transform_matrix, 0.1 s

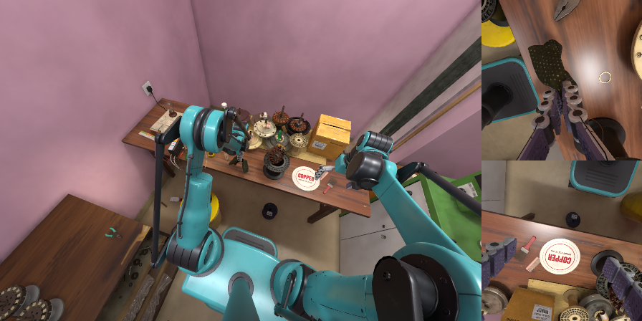R 437 -248 295, 0 0 -100, 0 100 0, 116. L 547 197 107, 0 0 -100, 100 -7 0, 3. Camera 41 22 918, 51 17 -84, 32 -95 0
right matrix: -1.000 0.000 -0.002 0.437 0.000 1.000 0.000 -0.248 0.002 0.000 -1.000 0.295; gripper: 0.116
left matrix: 0.066 0.998 0.003 0.547 0.998 -0.066 0.002 0.197 0.003 0.003 -1.000 0.107; gripper: 0.003

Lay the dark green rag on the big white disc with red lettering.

right matrix: -1.000 0.000 -0.001 0.437 0.000 1.000 0.000 -0.249 0.001 0.000 -1.000 0.295
left matrix: 0.066 0.998 0.004 0.547 0.998 -0.066 0.002 0.197 0.003 0.003 -1.000 0.107; gripper: 0.001
